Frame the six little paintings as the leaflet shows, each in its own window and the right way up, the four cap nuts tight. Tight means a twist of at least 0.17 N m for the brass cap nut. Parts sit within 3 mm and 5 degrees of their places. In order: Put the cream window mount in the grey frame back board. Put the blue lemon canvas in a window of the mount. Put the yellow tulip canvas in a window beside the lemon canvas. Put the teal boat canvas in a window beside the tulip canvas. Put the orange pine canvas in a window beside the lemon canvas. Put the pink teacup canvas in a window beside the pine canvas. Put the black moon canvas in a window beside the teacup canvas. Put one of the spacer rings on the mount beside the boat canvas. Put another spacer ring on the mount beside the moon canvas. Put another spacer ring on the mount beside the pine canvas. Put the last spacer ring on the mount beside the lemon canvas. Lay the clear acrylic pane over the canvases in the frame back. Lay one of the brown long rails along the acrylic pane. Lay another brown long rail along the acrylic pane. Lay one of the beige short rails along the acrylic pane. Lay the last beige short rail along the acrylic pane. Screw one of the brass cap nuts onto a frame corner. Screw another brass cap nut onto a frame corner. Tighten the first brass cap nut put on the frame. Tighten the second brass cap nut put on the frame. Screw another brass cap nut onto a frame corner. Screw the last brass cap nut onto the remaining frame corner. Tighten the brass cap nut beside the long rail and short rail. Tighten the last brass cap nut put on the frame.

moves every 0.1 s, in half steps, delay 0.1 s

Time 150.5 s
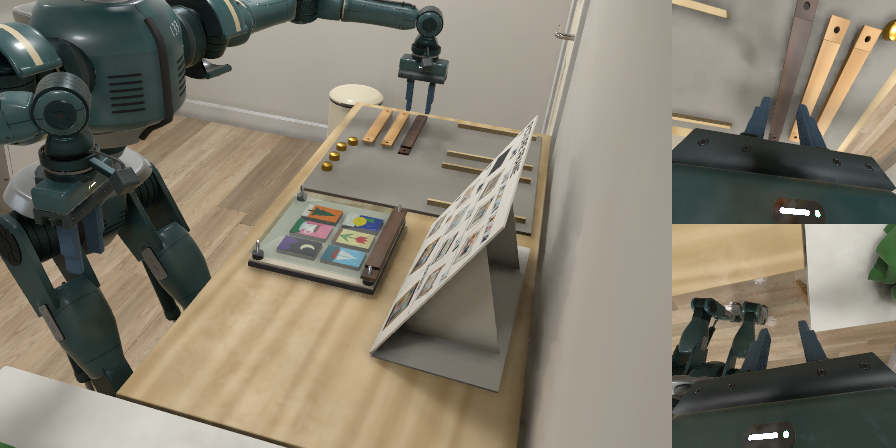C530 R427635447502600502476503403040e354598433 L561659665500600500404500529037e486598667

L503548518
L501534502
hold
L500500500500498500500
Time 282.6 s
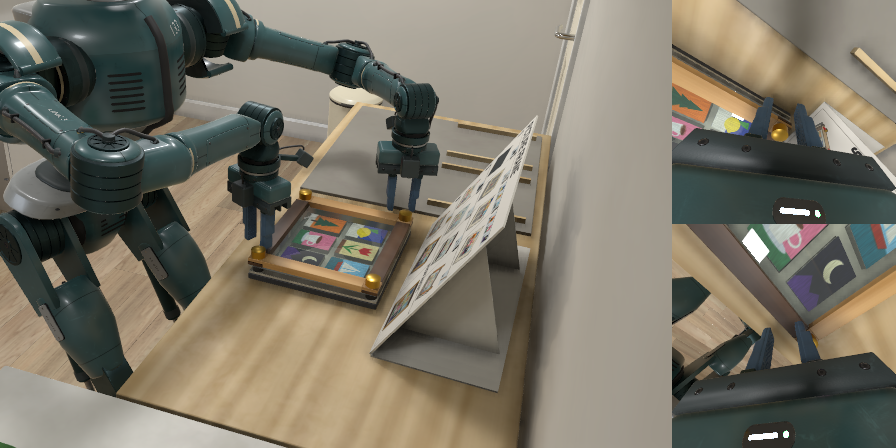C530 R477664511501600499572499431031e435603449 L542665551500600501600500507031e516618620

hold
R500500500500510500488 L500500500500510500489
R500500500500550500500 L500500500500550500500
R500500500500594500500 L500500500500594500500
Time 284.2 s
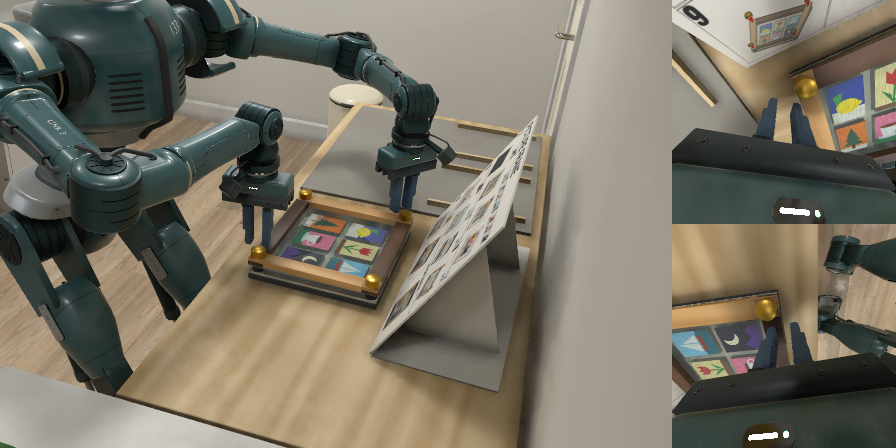C530 R477665511501600499405501532019e434610449 L542665551499600501412500453020e517614621

R498500501500620500500 L500502500500620500500
R500500500502620499500 L500500500500620500500
R500500500502620499500 L500500500500620500500
R500500500500622500500 L500500500500620500500e502490499
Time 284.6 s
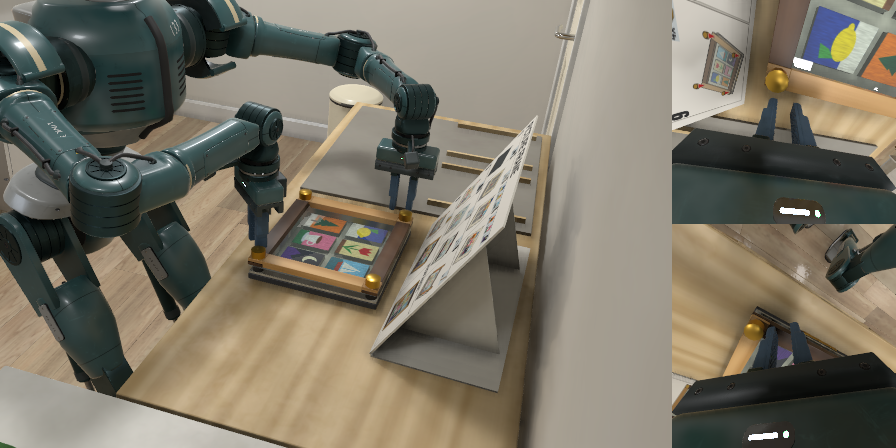C530 R477665511501600500466501594019e434612449 L542666551499600501408499539020e517613621

R500500500500620500500 L500500500500620500500
R500502500500620500500 L500500500500620500500
R500500500499620498500 L500500500498620501500
R500500500499620498500 L500500500498620501500
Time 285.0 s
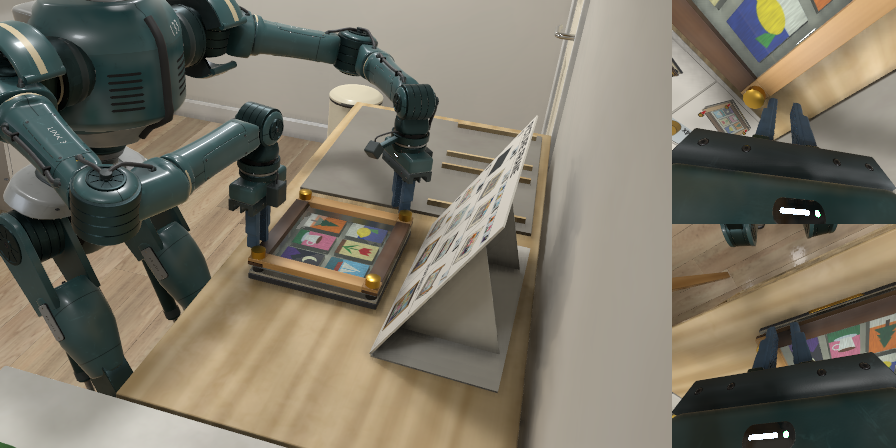C530 R477665511501600499553500585019e434615450 L542666551499600501473499596020e518611621

R500500500502620499500 L500500500500620500500e502490499
R500502500502622499500 L500500500500620500500
R499502498500622500500 L500500500500620500500
R500500500500604500512 L500500500500604500511
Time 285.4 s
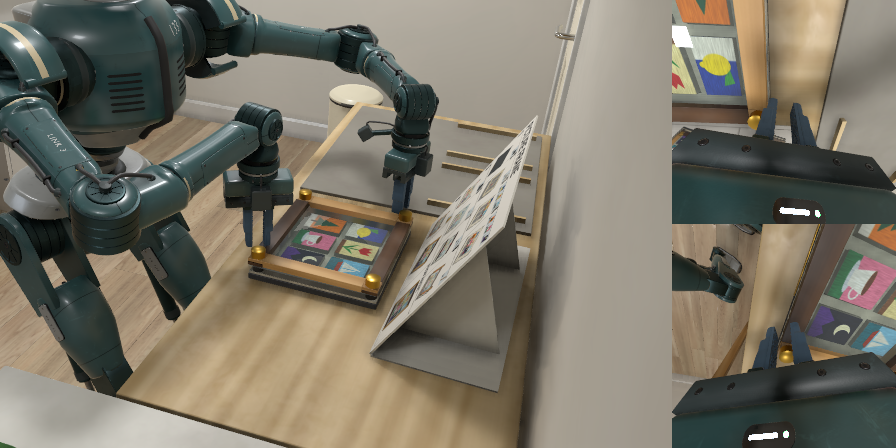C530 R477665511501600499599499512019e433619451 L542666551499600501558500582020e518610621

R500500500500520500500 L500500500500522500500
R500500500500430500500 L500500500500432500500e500498500
R500500500500388500500 L499500496498388501500
R499500498500380500500 L502500493499378498500
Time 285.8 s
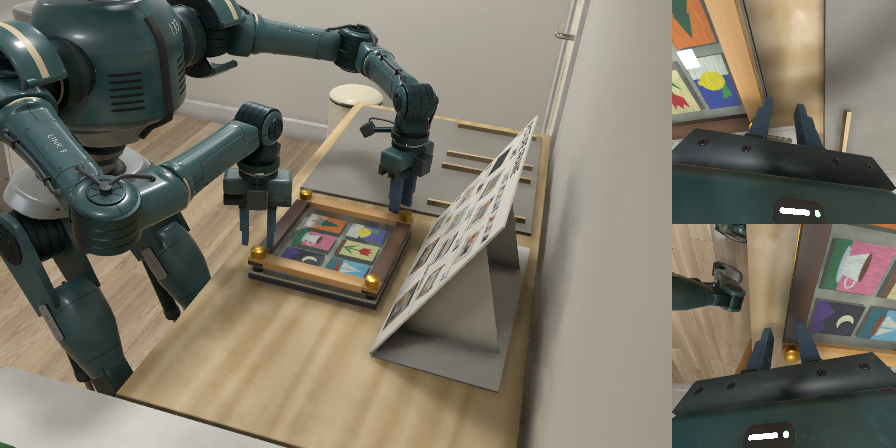C530 R477665512501600499599499517031e433620451 L542666552499600501556499583031e518610622

R500500500498380501500 L501502496499376498500
R500500500498378501500 L499502496500376500500e499504502
R502500501501380502500 L501502496500378500500
R502500499501380502500 L501502496500378500500
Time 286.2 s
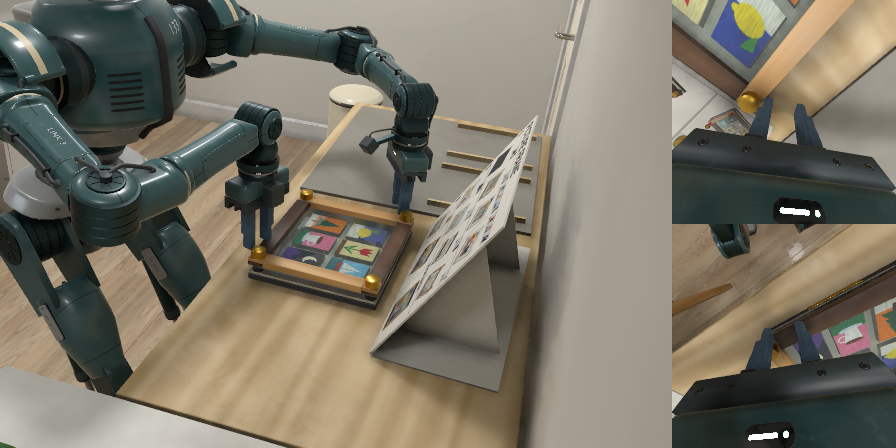C530 R477665512501600499549500587031e433616450 L542666551499600501470499595031e517611621

R500500500498380501500 L500502500500378500500
R501500498498378499500 L501500502500378500500e500502500
R500500500500378500500 L500500500500378500500
R500500500500380500500 L500500500500380500500
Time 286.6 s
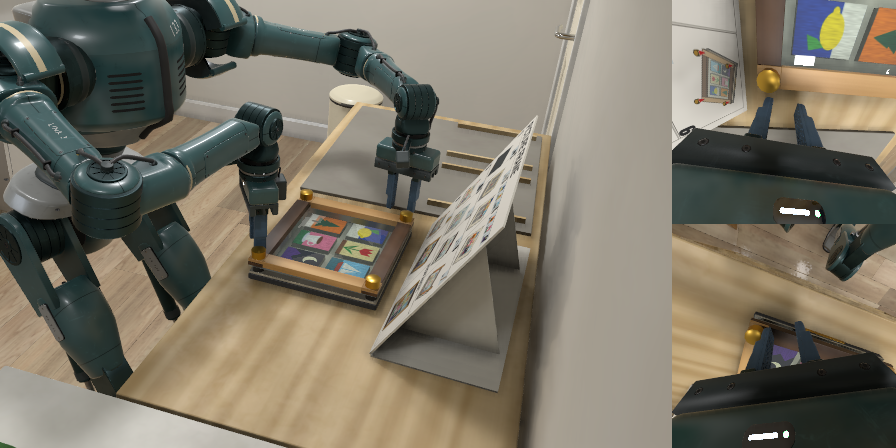C530 R477665512501600499452501588031e434612449 L542666551499600500403499524031e517612621

R504500499500380500500 L500502500502380499500
R500500500498380501500 L500500500502380499500e499504498
R500498500498380501500 L500498500500380500500
R500498500500380500500 L500500500500380500500
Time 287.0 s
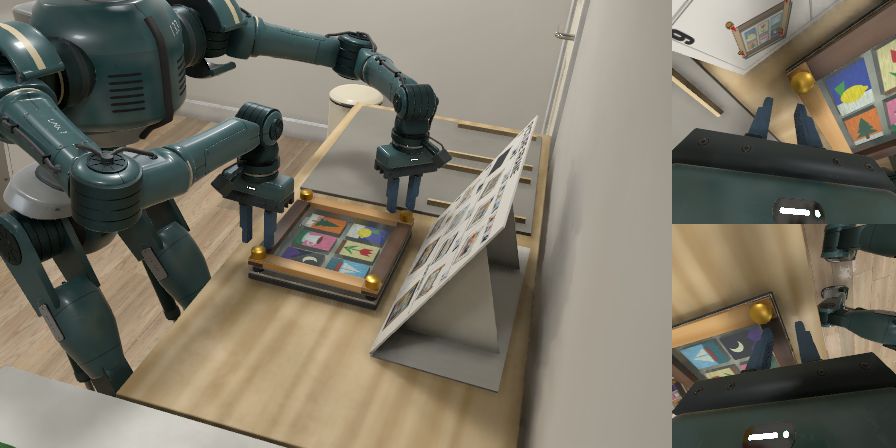C530 R477665511501600499404501529031e434609449 L542666551500600501414500449031e517614621

R500500500500380500500 L501502498500380500500
R500502500498380501500 L501502496500380500500e499504498
R500500500498380501500 L501502498499380498500
R500500500499378502500 L501500498499378498500
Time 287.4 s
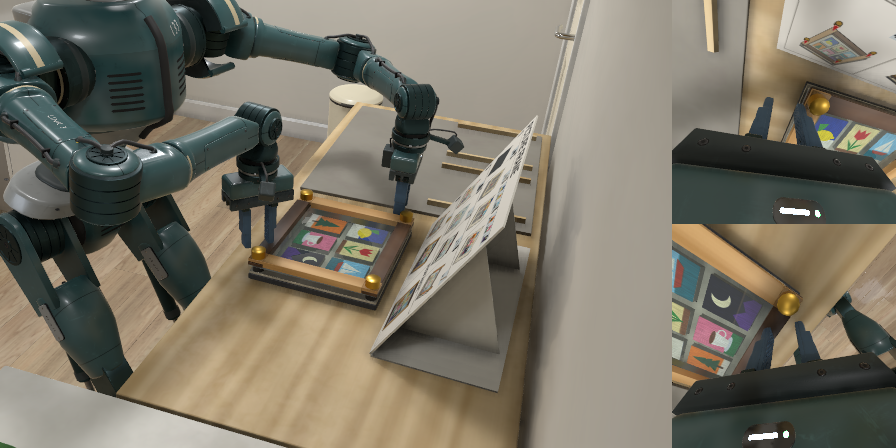C530 R477665511501600499418501443031e435607449 L542666552499600501486501401031e517615621

R500500500499380502500 L499502496500380500500
R501500502500380500500 L499502498500380500500e499506498
R500500500500378500500 L500500500500378500500
R501500498498380501500 L500500500500380500500
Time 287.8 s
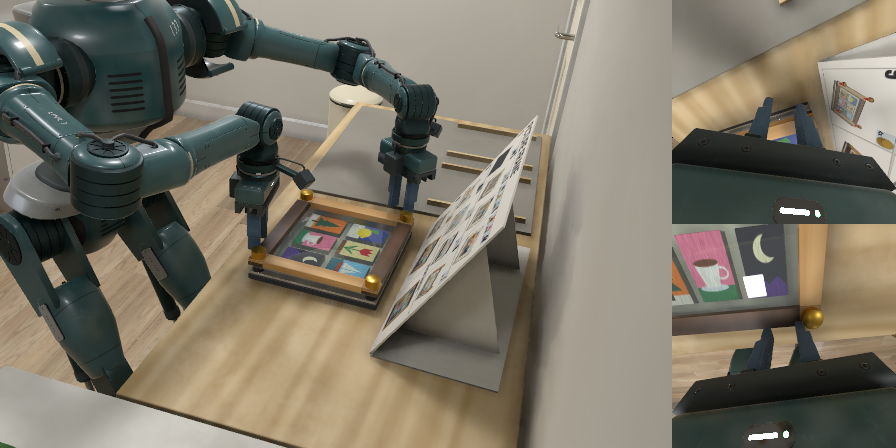C530 R477665512501600499493500400031e435605449 L542666551499600501569501428031e517617620

R502500499498380501500 L500502500500380500500
R501500502498396501488 L500500500499396498489e500500500
R500500500500478500500 L500500500500478500500
R500500500502568499500 L500500500500568500500
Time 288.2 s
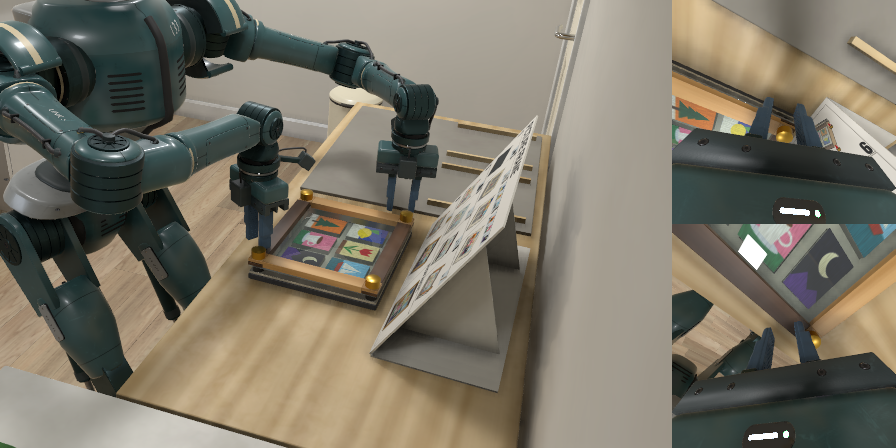C530 R477665511501600499564498423025e435603449 L542666551500600500600500495026e516618620

R500500500502612499500 L500500500500612500500
R500500500500622500481 L500498500500622500480
R499500498500622500500 L500500500500622500500
R500500500502620499500 L500502500500620500500
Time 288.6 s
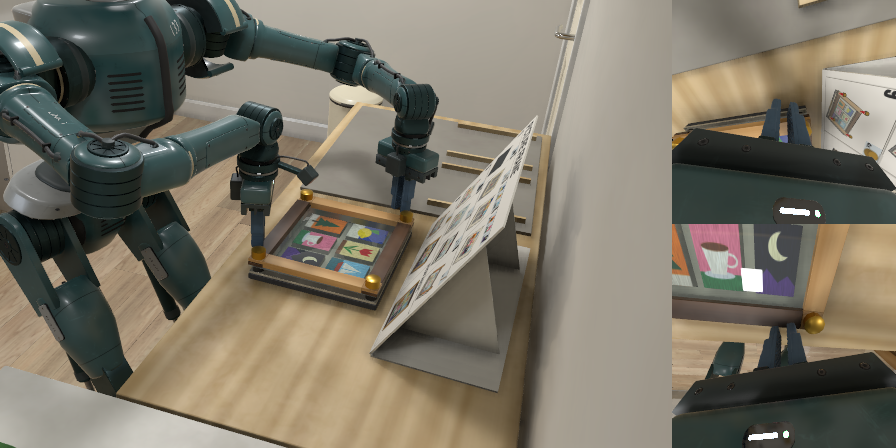C530 R477665511501600499478499402001e435605449 L542666551500600501557501418002e517617620

R500502500502620499500 L500500500500620500500e502488501
R500502500502620499500 L500500500500620500500
R500500500500622500500 L500500500500622500500
R500500500500620500500 L500500500501620502500
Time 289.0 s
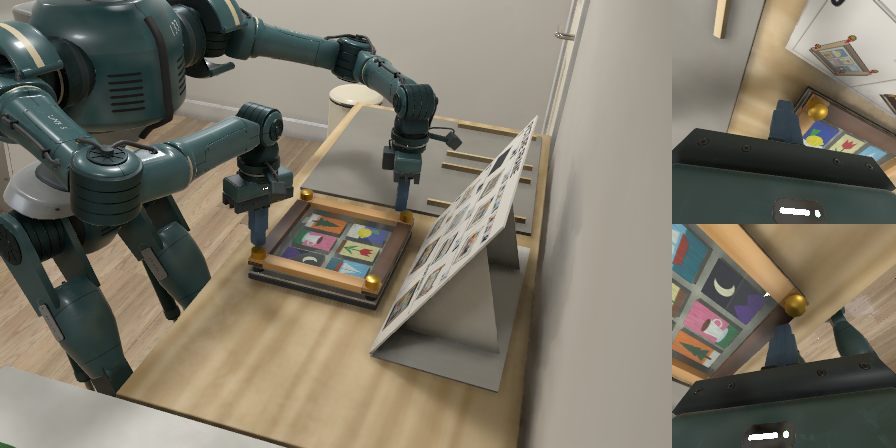C530 R477665511501600499410500456000e435608449 L542666551500600501472501404000e517615621

R500500500502620499500 L500500500501620502500e502488501
R499500498502620499500 L500500500500620500500
R499500498500622500500e501504502 L500498500498620501500
R500500500499622498500 L500500500500622500500
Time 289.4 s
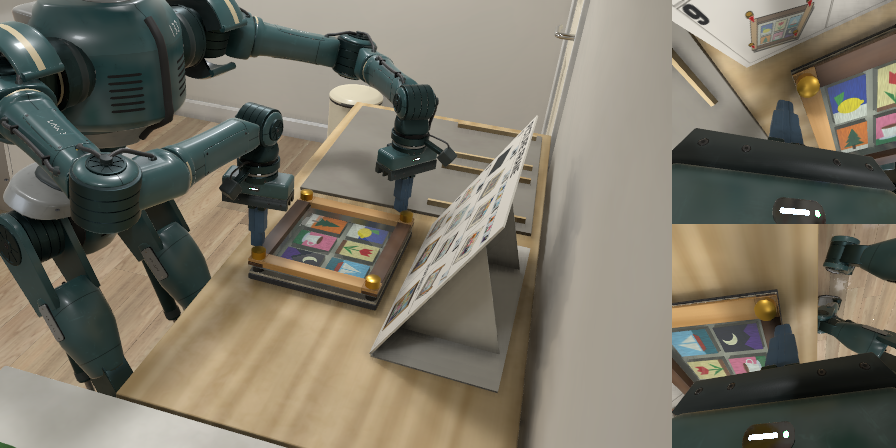C530 R477665511501600499405501532000e434610449 L542666551500600501412500452000e517614621

R501500502499620498500 L502500501500622500500
R500500500502620499500 L500500500500620500500
R500500500502620499500 L500500500500620500500
R500500500502620499500 L500500500500620500500
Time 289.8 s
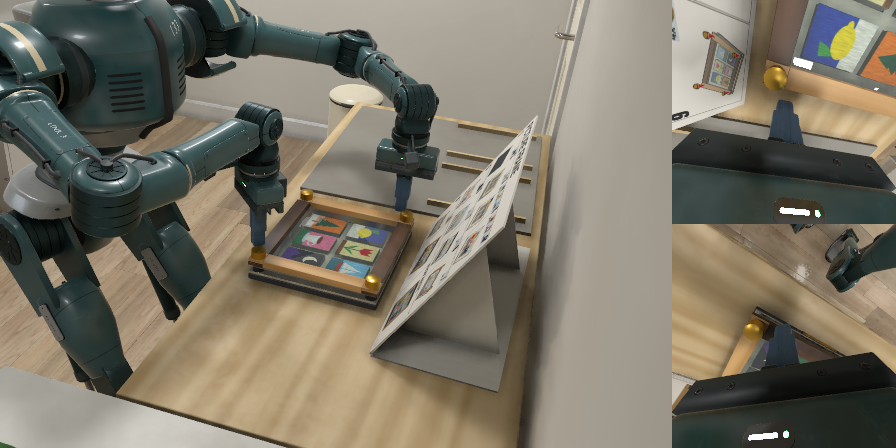C530 R477665511501600499477501597000e434613449 L542666551500600501413499549000e517613621

R500500500500620500500 L500500500500620500500e502490499
R499500498500620500500 L500500500500620500500
R500500500500622500500 L500500500500620500500
R500502500500620500500 L500500500500620500500
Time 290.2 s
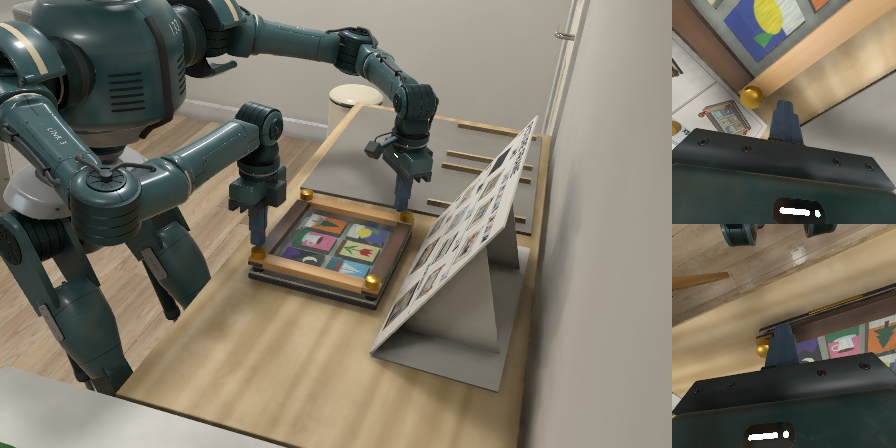C530 R477665511501600499553500585000e434615450 L542666551500600501473499596000e518611621

R500500500501620498500 L500500500498620501500
R500500500501622498500 L500500500500620500500e502490499
R499500498500620500500 L500500500500620500500
R500502500501612502500 L500500500500614500500
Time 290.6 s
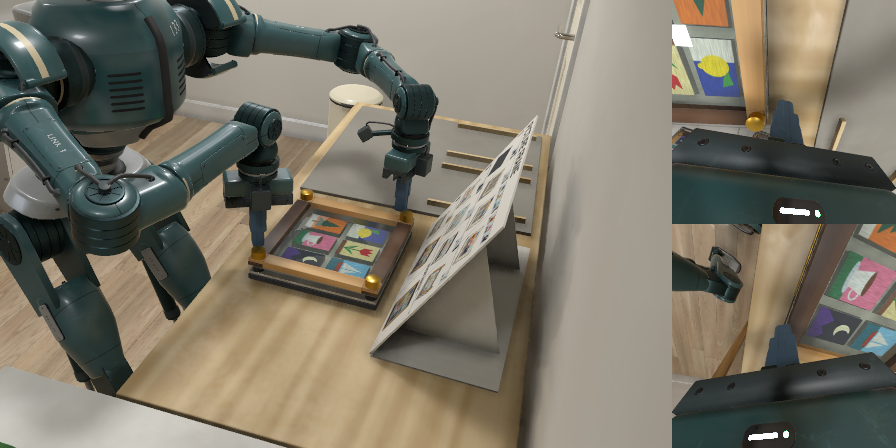C530 R477665511502600499599499512000e433619451 L542666551500600501558499581000e518610621

R500500500500570500500 L501500502500570500500
R500500500500526500500 L500500500500526500500
R499500498500504500500
hold
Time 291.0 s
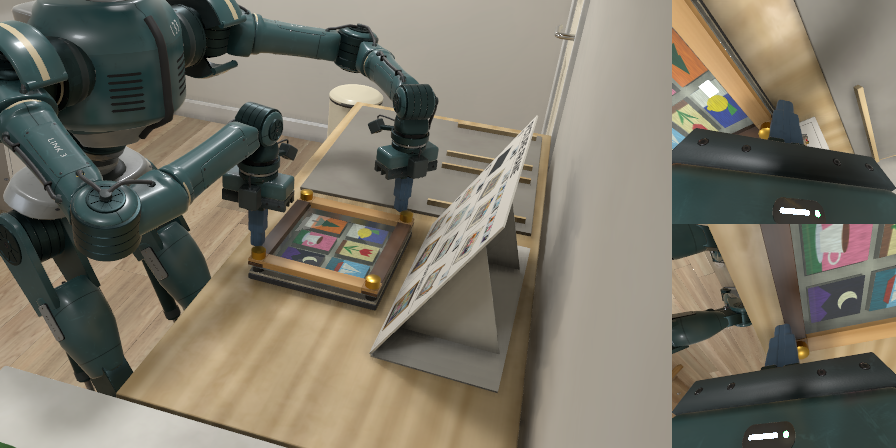C530 R477665511501600499595499470000e433622451 L542666551500600501587500549000e518610621

R500496500 L500496500
R500480500 L500480500
R500464500500492500500 L500462500500494500500
R499466498500458500500 L499462498500462500500
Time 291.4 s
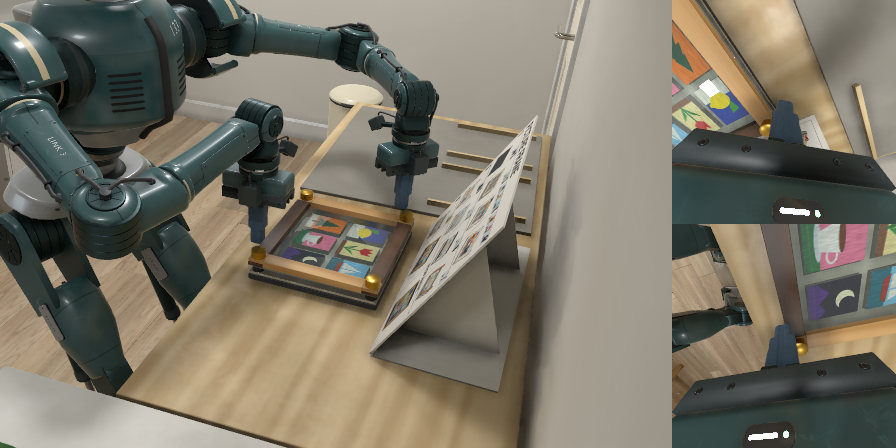C530 R477662511501600499595499470000e433621451 L542663551500600501586500550000e518609621

R501478496500420500538 L501474496500428500538
R502490493500400500500 L500488494499406502500e501492498
R502496493502394499500 L502496493499394502500
R501500496502390499500 L502498493500388500500
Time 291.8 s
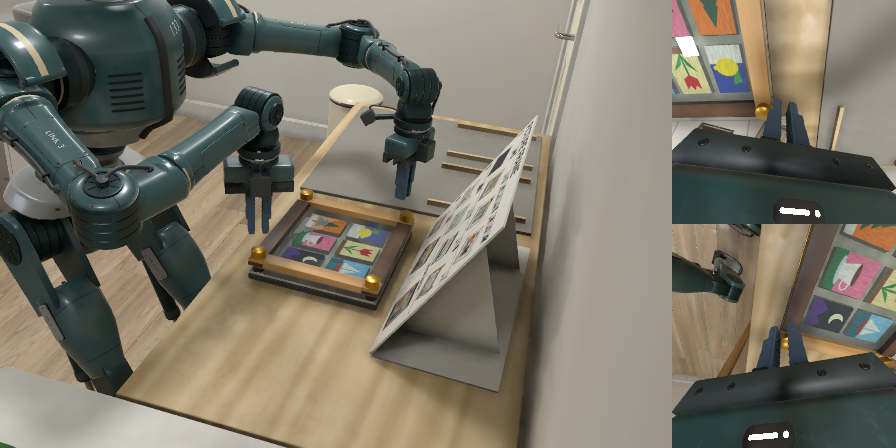C530 R478658510501600500596499529016e433616450 L542658550499600500547501588013e518607621

R501500496500390500500 L500500492500388500500
R500500494499390498500 L500500492500390500500
R500500494499390498500 L502502493500390500500e501502496
R500500494500392500500 L502500491498390501500
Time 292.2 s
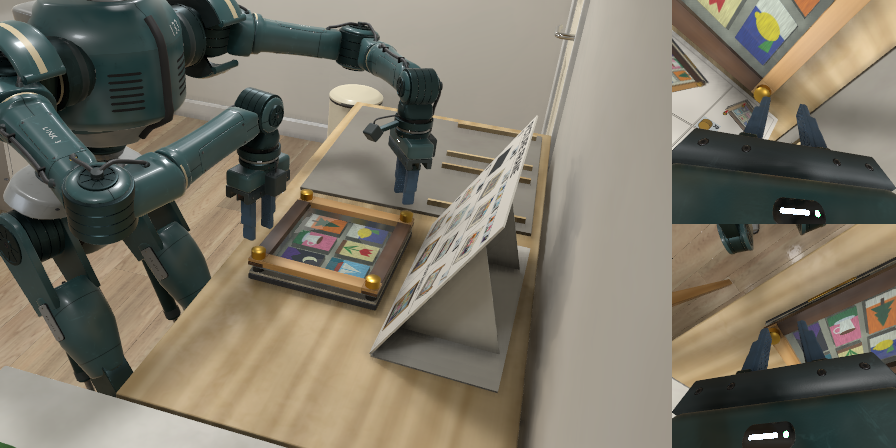C530 R478658509501600501544499590038e432614448 L543658549500600500467500594038e518608619

R500500494500390500500 L502500491498388501500
R500500494500390500500 L500502494501390502500
R500500494500390500500 L502500493501390502500e502500491
R500500494502392499500 L502500493500388500500
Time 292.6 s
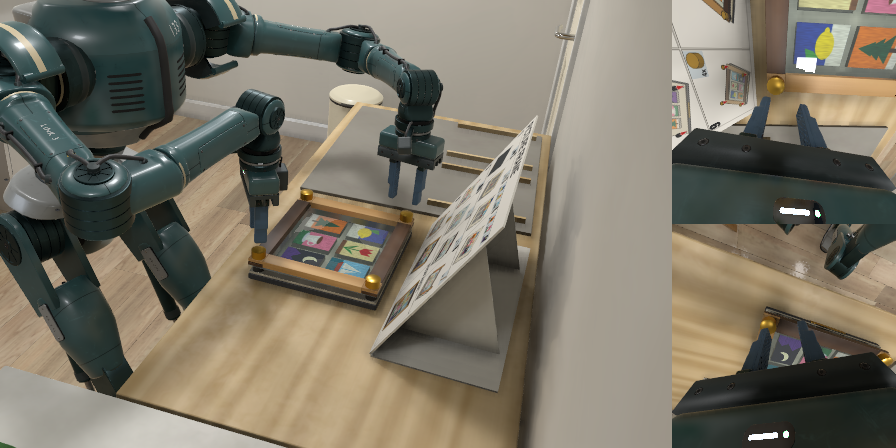C530 R478658508500600501465499594038e432612447 L543658547500600499408500539038e519609618

R500500494502392499500 L500500494500388500500
R500500494499390498500 L500502494500390500500
R500500494499390498500 L502502493498390501500
R500502494500390500500 L502500493498390501500e502502491
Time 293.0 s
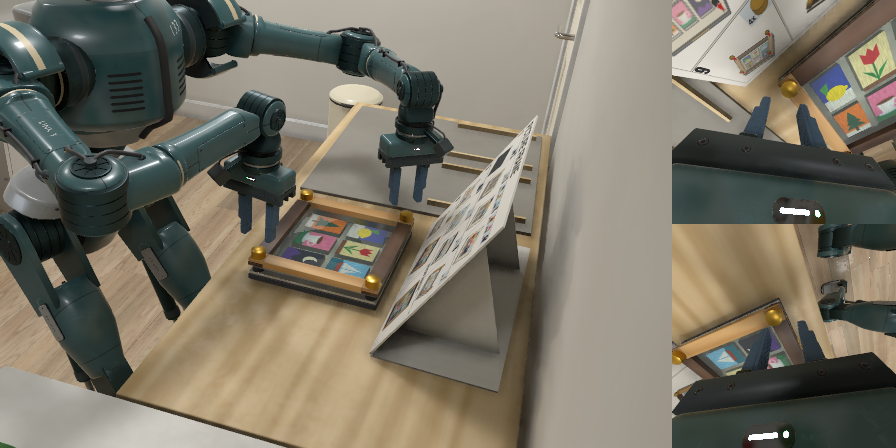C530 R478658506500600501408499539038e431610447 L543658545501600500409501459038e519610616

R502500493500390500500 L500500494501388502500
R502500493500390500500 L500500494501388502500
R500500494500390500500 L500500494500388500500
R500500494502392499500 L502500493500390500500e501502489
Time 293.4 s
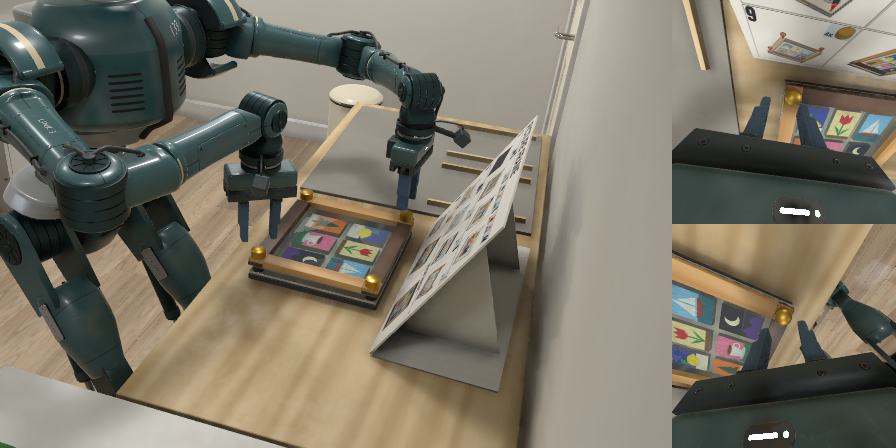C530 R478658505499600500409499460038e431608446 L544658544501600501469501405038e519611614

R500500494502390499500 L502500493500390500500
R500500494499390498500 L500500492498388501500
R500500494499390498500 L500502492498388501500
R502500493500390500500 L502500493500388500500e500504492
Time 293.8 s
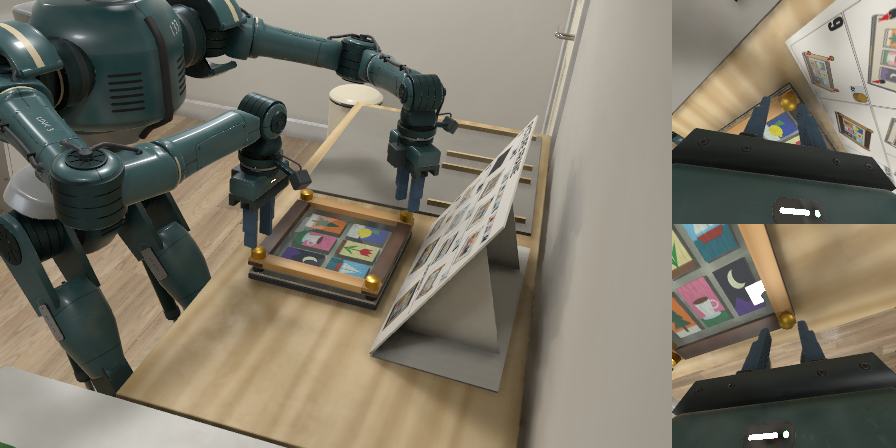C530 R478658503499600500467499406038e430607445 L544658542500600501549500413038e519613612

R502502493500392500500 L500500494501390502500
R500502494500390500500 L500500492499390502500
R500500494500398500500 L500502494498396501500
R501500496500436500500 L501500496500434500500
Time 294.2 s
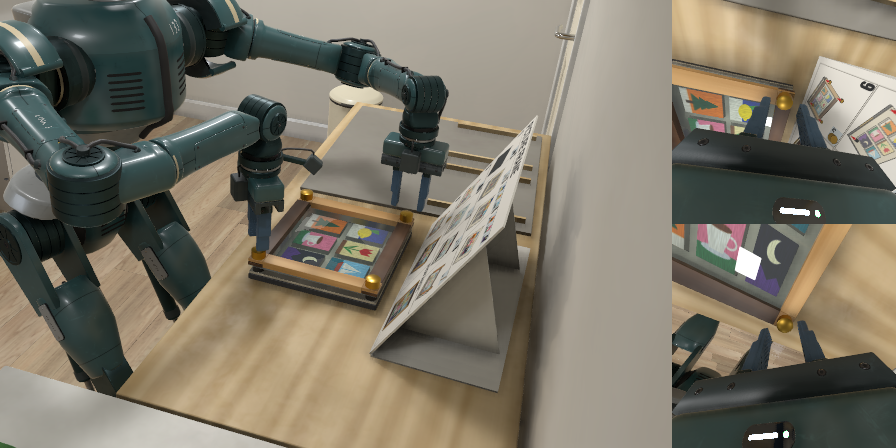C530 R478658502499600499545500411038e430605445 L544659541499600500597501476038e519614610

R499500498500476500500 L499500498500476500500e502494499
R500500500 L500500500
hold
hold
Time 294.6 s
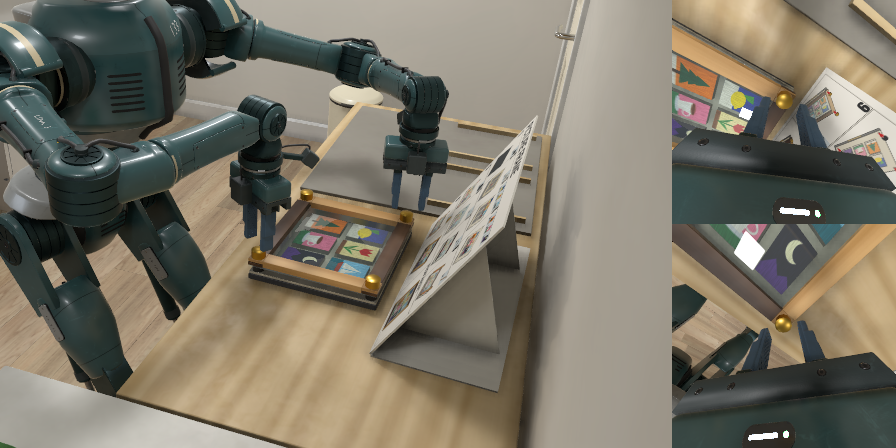C530 R478658502500600499562500421038e429605444 L544658540499600500600501496038e519614610

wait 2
R501512502 L501512502
R501522502 L501524502
R501526502 L500528500
R500522500 L500524500
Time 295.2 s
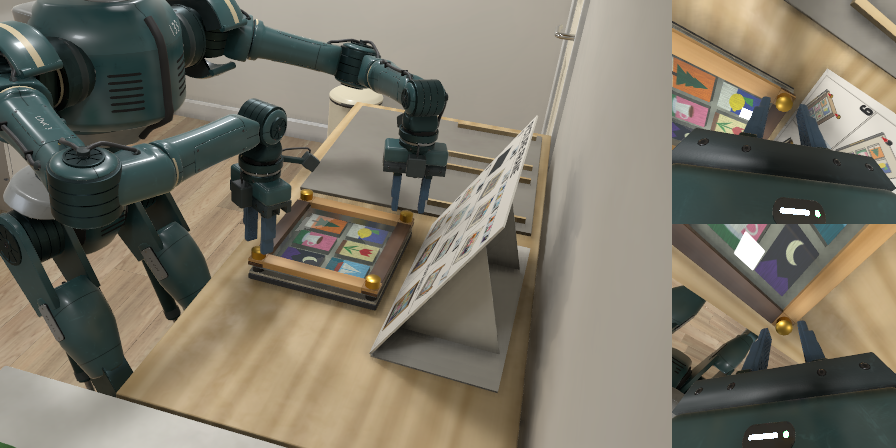C530 R479660502500600499562500421038e430606445 L544661541499600500600501495038e519615610

R500514500 L500516500
R500508500 L500508500
hold
hold
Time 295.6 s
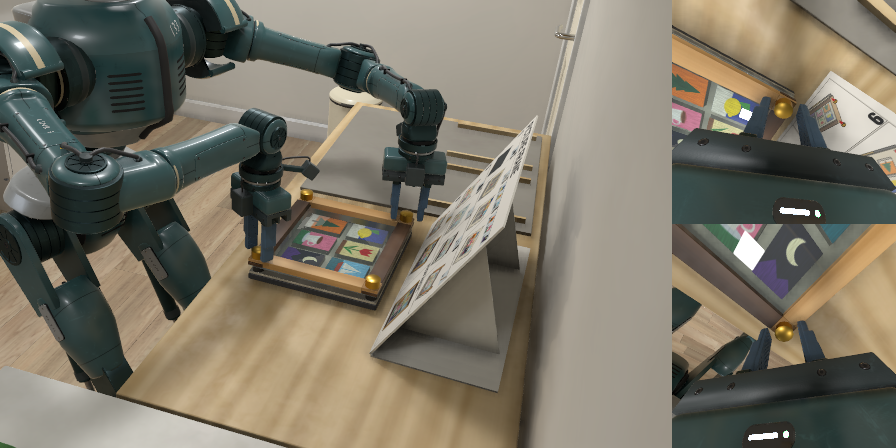C530 R479664502500600499562500421038e430608445 L544665541499600500600501495038e518617610

R500500500500500500462 L500500500500500500462
hold
hold
hold
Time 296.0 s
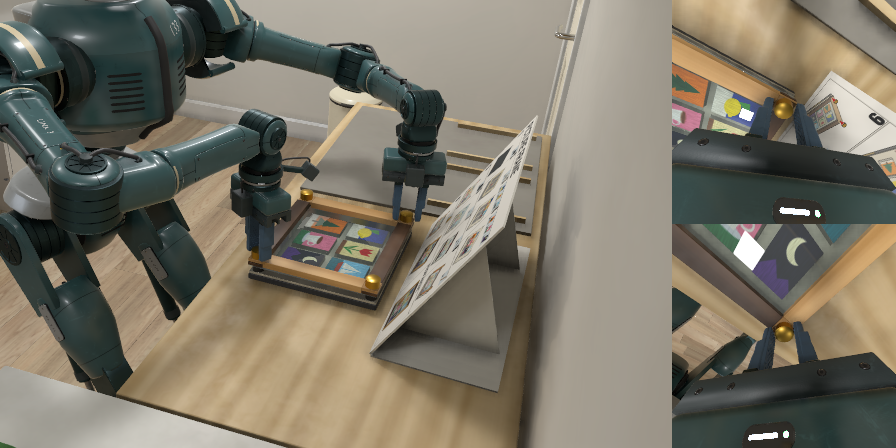C530 R479664502500600499562500421024e430608445 L544665541499600500600501495025e518617610

R499500502
R498500509 L498500509
R495500518 L496500518
R491500529 L493500529
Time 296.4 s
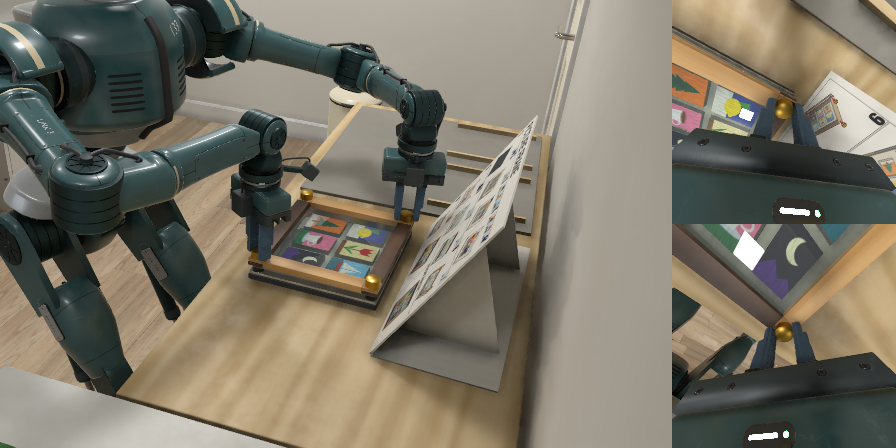C530 R479664502500600499561499421024e430608445 L544665541499600500600501495024e518617611

R490500534 L492500533
R492500533 L494500531
R493500529 L495500526
R495500520 L496500518
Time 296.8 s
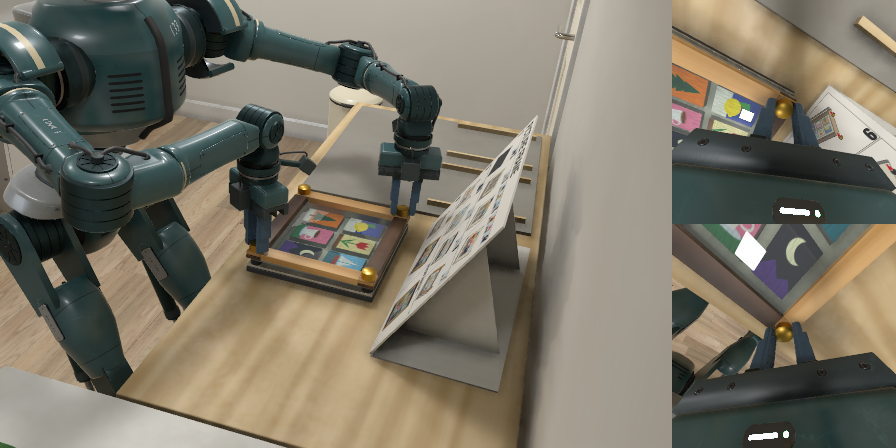C530 R477664508500600499561499421024e433609448 L542665547499600500600501495024e517617618

R497500511 L497500511
R498500507
L499500504
hold
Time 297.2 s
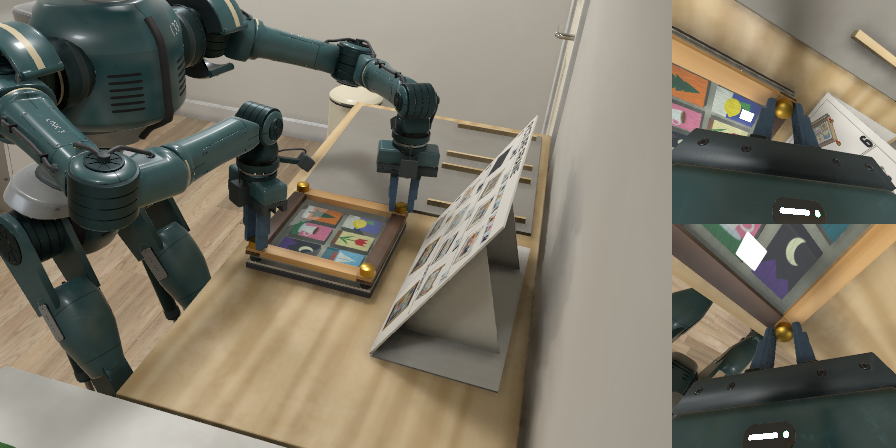C530 R477664510500600499561499421024e434609449 L542665549499600500600501495024e517617619

hold
R499500504502544499500 L499500502500544500500
R499500504502590499500 L499500502500590500500
R499500504500606500500 L499500502500608500500
R499500504500608500500 L501500502499610498500e502488501
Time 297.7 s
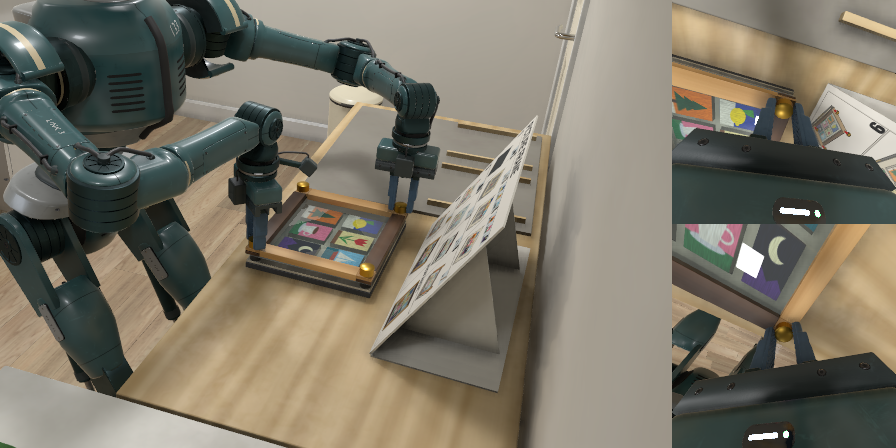C530 R477664510500600499534499406024e434610449 L542665549499600500594501465024e517617619

R499500502499610498500 L501500502499608498500
R499500502499610498500 L501500502499608498500
R499500502500610500500 L499500502500610500500
R499500502500608500500 L499500502500610500500
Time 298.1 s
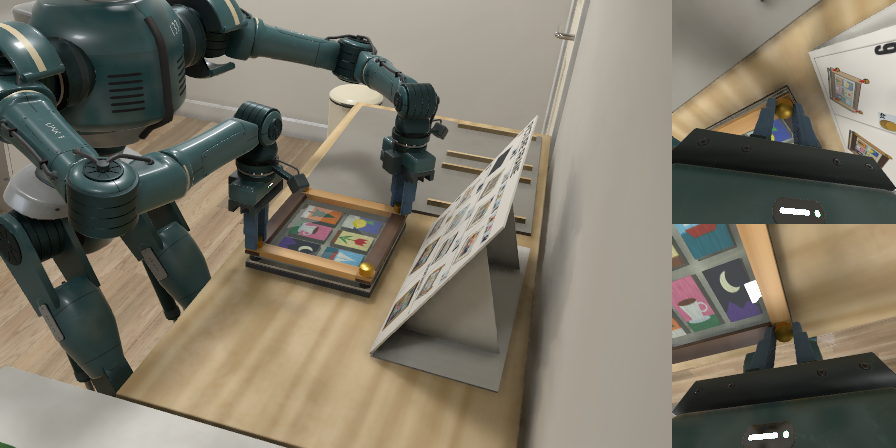C530 R476664510500600499455499411024e433612449 L542665549499600500539501408024e517615619

R499500502500610500500 L499500502498610501500e502488501
R501500502500610500500 L499500502498610501500
R501500502500610500500 L499500502498610501500
R501500502500610500500 L499500502500610500500
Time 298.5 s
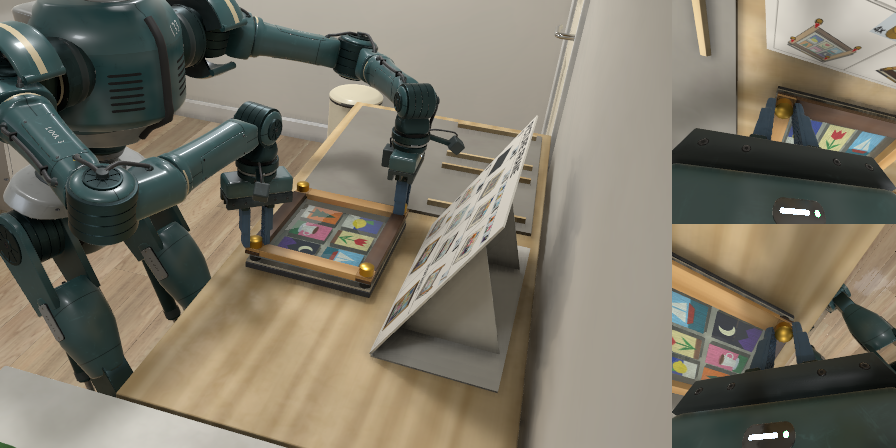C530 R476664510500600499405499470024e433614449 L542665549499600500461500408024e518613619

R501500502500610500500 L501500502500608500500
R501500502500610500500 L501500502500608500500
R501500502498610501500 L501500502500610500500e501488504
R501500502498608501500 L501500502500610500500
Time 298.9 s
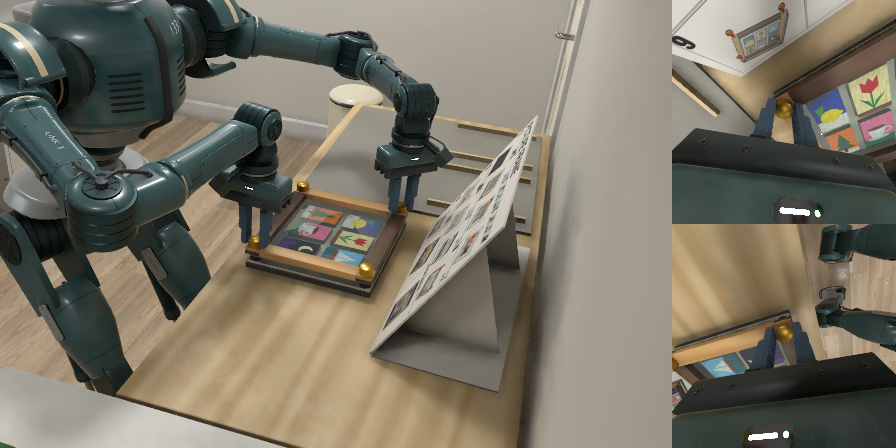C530 R476664510500600500412500548024e432617449 L542665549499600500407500465024e518613619

R501500502499610498500 L501500502500610500500
R501498502499610498500e502494501 L501500502500610500500
R501498502498608499500 L501500502498608501500
R502498501498608499500e502500501 L501500502498608501500
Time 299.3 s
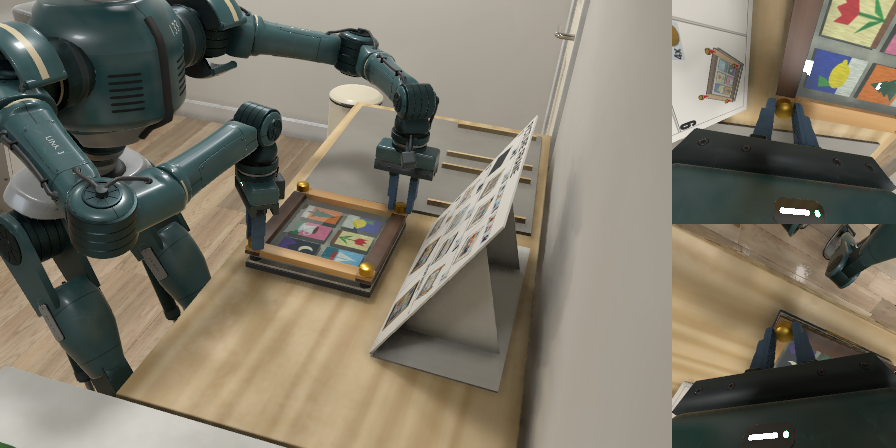C530 R476664510499600500474500597024e432619450 L542665549499600501410499543024e518611619

R502498501498608501500 L501500502500610500500
R502498501498608501500e502496499 L501498502499610498500
R502498499498610499500e501486496 L501498502499610498500
R500498500498610499500 L501498502500610500500
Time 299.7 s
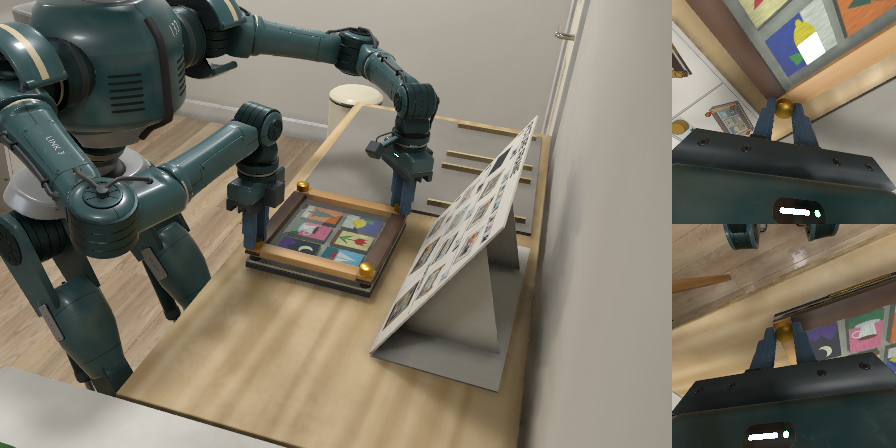C530 R476664511499600500551500586024e432619450 L542665549499600500468499595024e518611620

R500498500498610501500 L501498502498610501500
R500498500498608501500 L501498502498610501500e502490499
R500498500498610501500 L501498502498610499500
R500498500500602500500 L500498500498602499500
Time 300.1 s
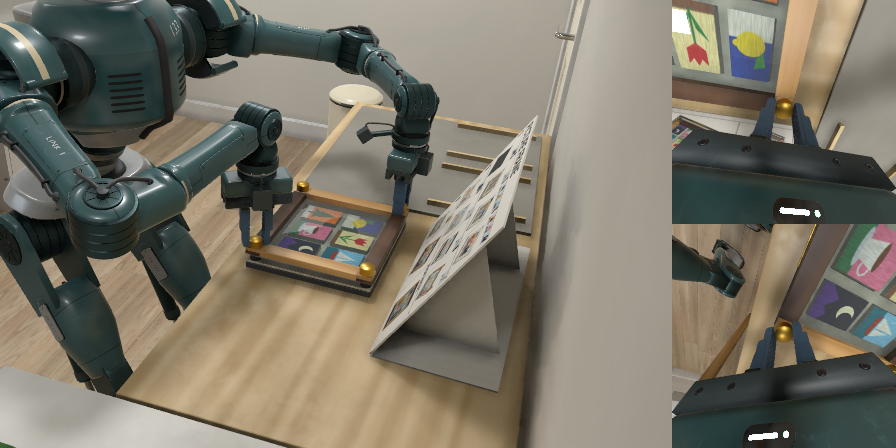C530 R476664511500600500598500522024e432621451 L542665549499600501547500588024e518610620

R499498498500564500500 L500498500500564500500
R499498498500524500500 L500498500500524500500
hold
hold
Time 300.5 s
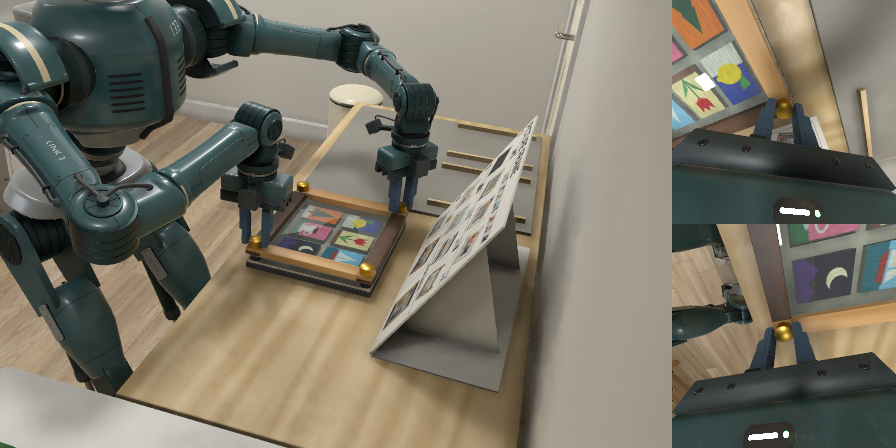C530 R477664511500600500596500474024e432623451 L542665549499600500583500556024e518609620

R499498498500500500514 L500498500500502500514
R499498498500500500512 L500498500500502500512
L500498500500500500500
hold
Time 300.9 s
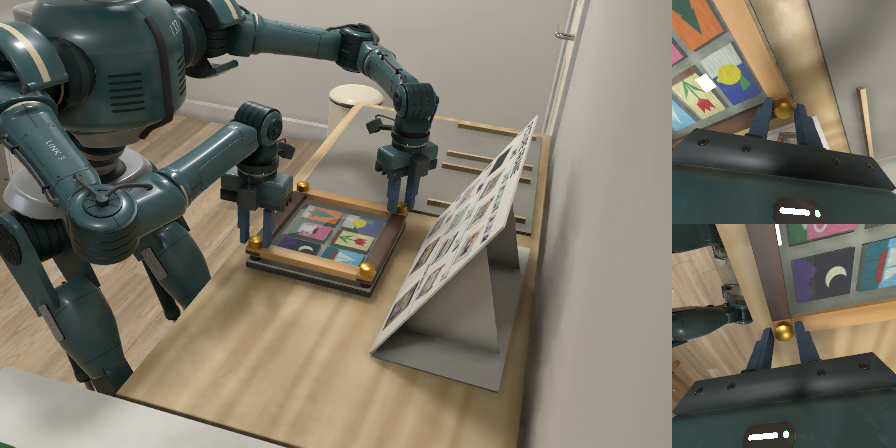C530 R477664511500600500596500473035e432623451 L542665549499600500583500556036e518609620

hold
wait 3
R500500500500500500495 L500500500500500500495
hold
hold
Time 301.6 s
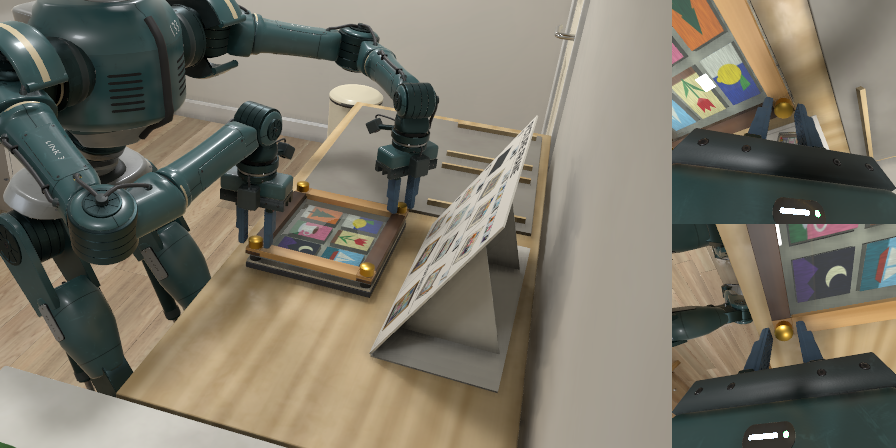C530 R477664510500600500596500473031e432623451 L542665549499600500583500556031e518609620

hold
R501500502500478500500 L500500500500478500500
R501500502500436500500 L500500500500436500500
R500500500500408500500 L500502500500408500500e500500500
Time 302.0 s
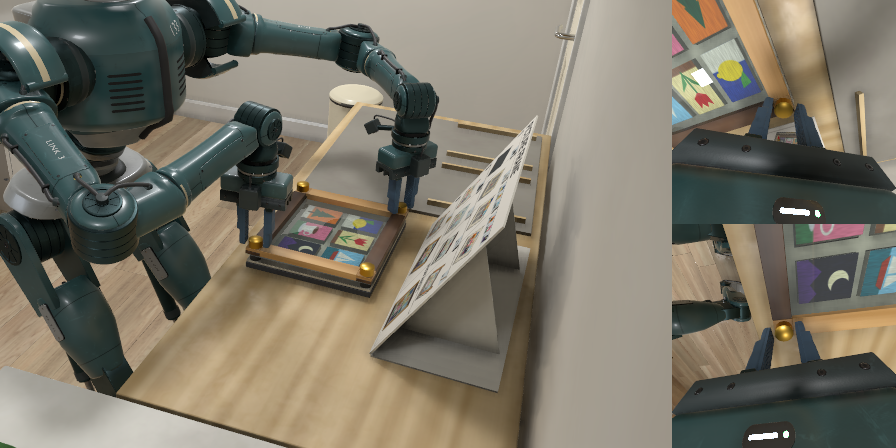C530 R477664511500600500599500486031e432623451 L542665549499600500575500566031e518609620

R500500500500400500500 L500502500500400500500
R498500501500398500500 L500500500500398500500
R500500500500396500500 L500500500501398502500
R500500500500398500500 L500500500501398502500
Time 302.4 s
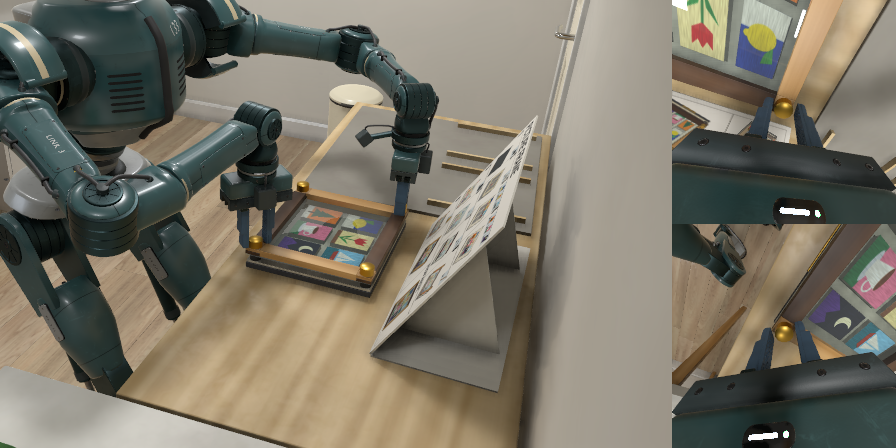C530 R476664511500600499582500557031e432619450 L542665549499600500510500599031e518610620

R500500500500398500500 L500500500500398500500e500500500
R501498502500398500500 L500500500502398499500
R500500500501398502500 L500498500502398499500
R500500500501398502500 L500500500500398500500
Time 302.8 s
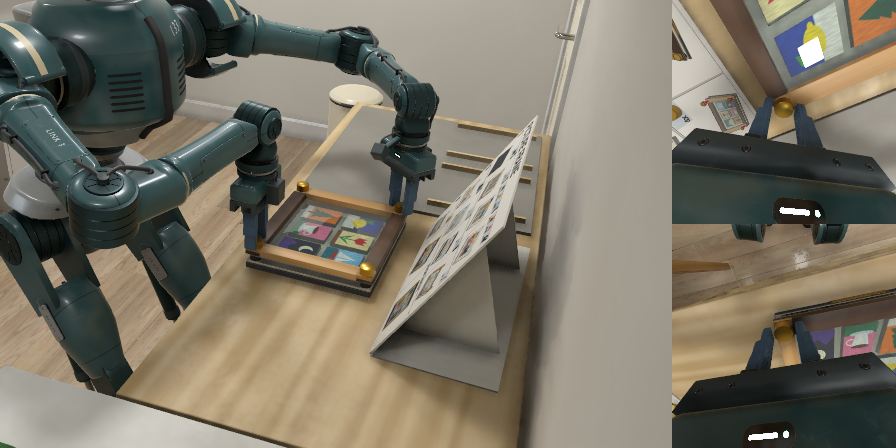C530 R476664511500600499520501598031e433616450 L542665549499600501439499579031e518611620

R500500500502398499500 L500500500500398500500e500500500
R500500500502398499500 L500500500500398500500
R500500500500398500500 L499500498500398500500
R500498500500398500500 L498502501501398502500
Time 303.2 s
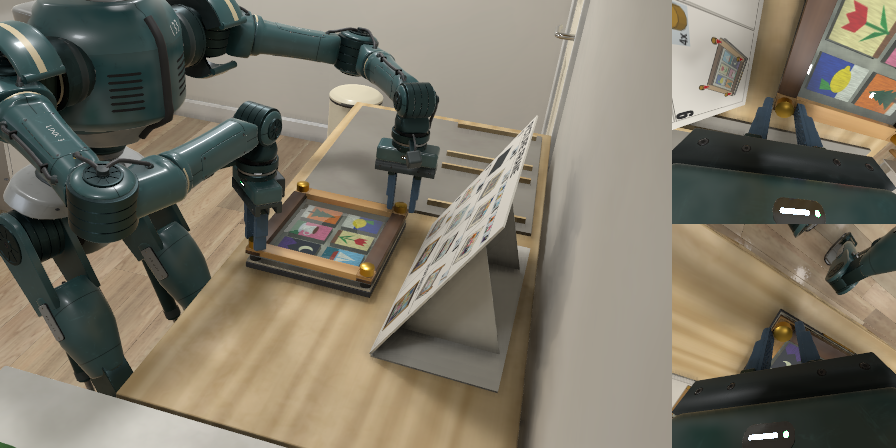C530 R476664511500600499447500585031e433613449 L542665549500600500401500515031e518611620

R500500500500398500500 L500500500501398502500
R500500500500398500500 L500500500500398500500e500500500
R500500500500398500500 L500500500500398500500
R501500502501398502500 L501498502500398500500
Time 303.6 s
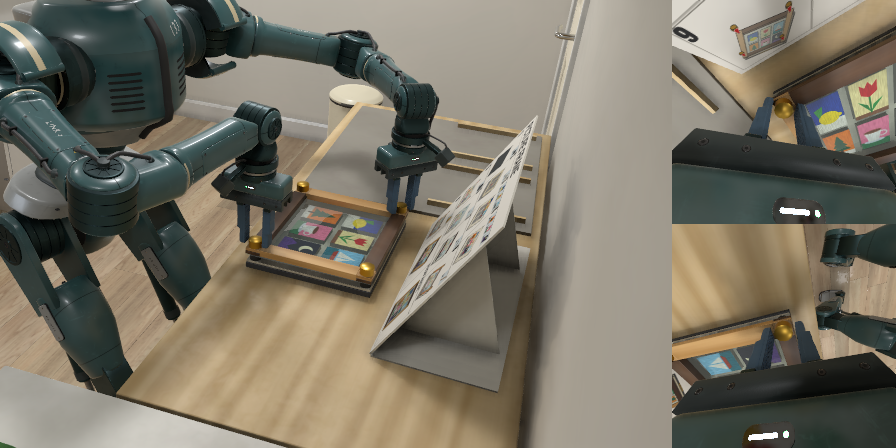C530 R476664511500600499403500525031e433611449 L542665549499600500418500443031e518613620

R500500500501398502500 L500500500500398500500
R500500500500398500500 L499500498500398500500
R500500500500398500500 L500500500501398502500e500500500
R500500500500420500500 L500500500501420502500
